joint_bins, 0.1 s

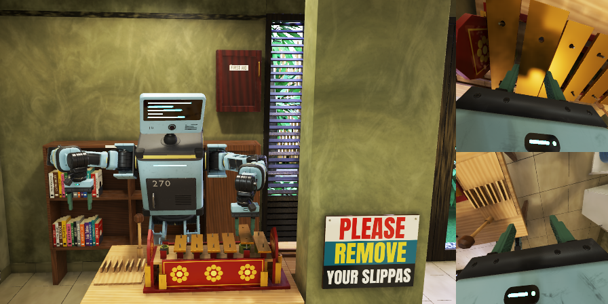R joints 138 64 -102 104 -80 95 -140, 481 -368 1011, 0 0 -100, 0 -100 0, 70. L joints 123 36 -100 60 97 -88 23, 643 336 943, -1 0 -100, 0 -100 0, 51. Torso joints 403. Base. Camera 2189 156 1538, -98 7 -17, 7 100 1

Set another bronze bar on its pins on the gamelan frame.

128 128 128 128 128 128 128 162 128 127 128 127 128 128 128 90 128 128 128 128
